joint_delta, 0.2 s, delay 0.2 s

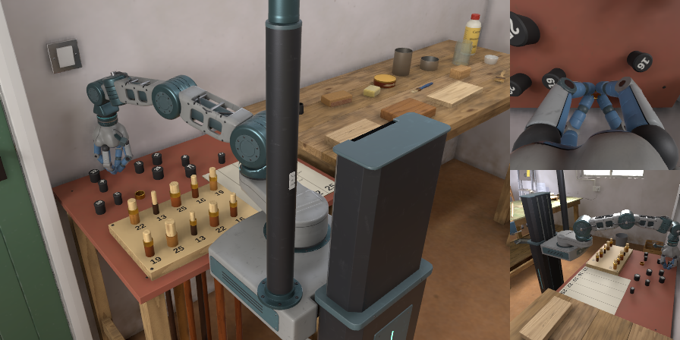R joints 10 -27 71 35 0 72 -27, 754 133 33, 4 1 -100, 72 69 3, 11, tips 0 -12 156, 15 0 157, 0 18 157, -16 0 157. Torso joints 573. Base. Camera -579 645 827, 66 -54 -51, -64 -77 -2

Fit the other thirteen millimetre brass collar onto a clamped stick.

R707199315771508420587489t500519488i470500480m500469479r530500480 B500500500
